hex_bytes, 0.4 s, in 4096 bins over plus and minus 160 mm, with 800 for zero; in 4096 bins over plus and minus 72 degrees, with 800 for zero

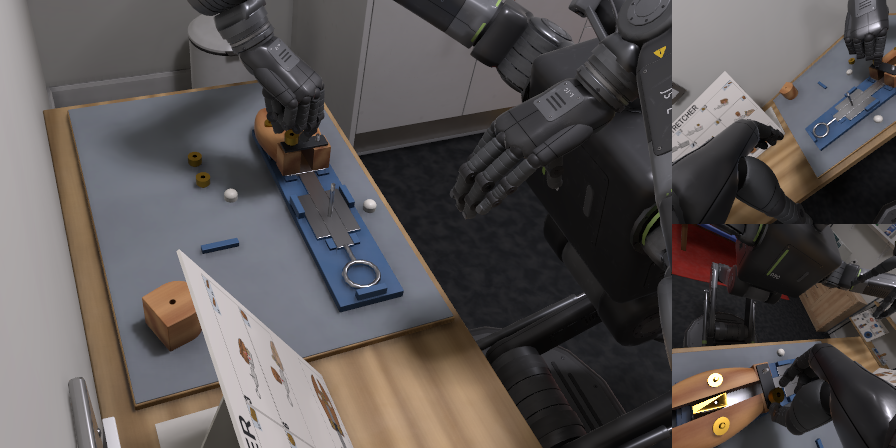R -6 617 812, -1 100 -1, 91 0 -41, 12, tips 15 27 124, 15 66 126, 7 43 71, -10 42 63, -22 39 57. L 238 510 597, 0 100 0, 95 0 30, 96, tips 15 12 123, 21 -106 124, 4 -106 125, -13 -107 122, -28 -104 102. Camera 718, 6 70 71, 100 -9 0

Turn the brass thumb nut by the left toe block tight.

7FB80F8567E9803562DE78008008008008008008017FE8148017F581980280080D7F57FF801800800800000800800800800800800800800800800800800800800800
